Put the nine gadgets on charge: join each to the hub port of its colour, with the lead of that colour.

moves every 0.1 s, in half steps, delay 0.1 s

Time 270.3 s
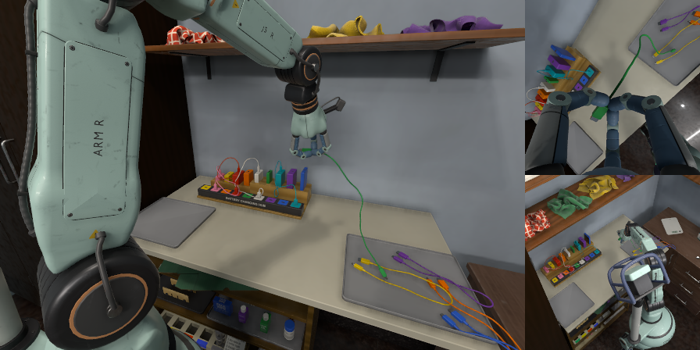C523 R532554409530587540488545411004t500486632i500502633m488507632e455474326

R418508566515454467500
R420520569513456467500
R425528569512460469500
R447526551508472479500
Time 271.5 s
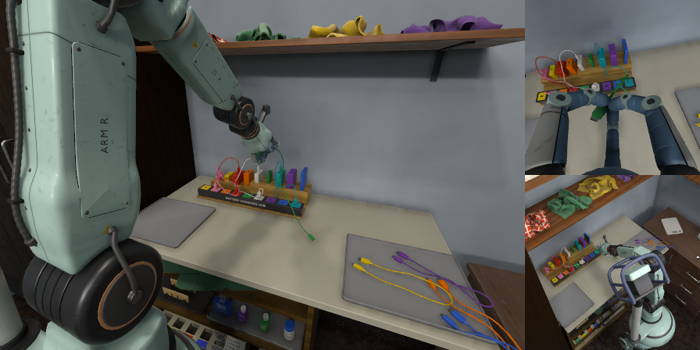C523 R502562438533562571558546433004t500486632i500502633m488507632e451474328

R447572572504472467500
R452578571504474465500
R457580568505476462500
R461580568505478462500
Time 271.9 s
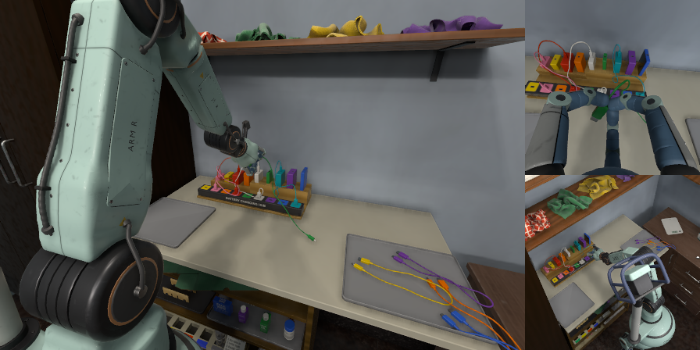C523 R491577453532553579579531447004t500486632i500502633m488507632e455480346

R467576569506482464500
R474568569509486464500
R484560566510490466500
R492552563510494470500
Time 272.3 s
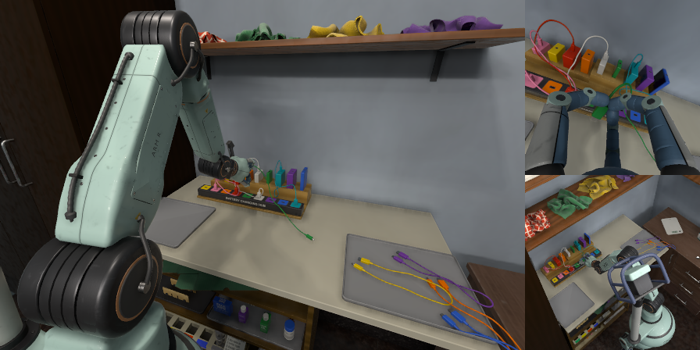C523 R484592468534540585591508460004t500486633i500502633m488507632e455494369

R499540557512496477500
R503530547509498480500
R505522539508500486500
R508514533508500490500
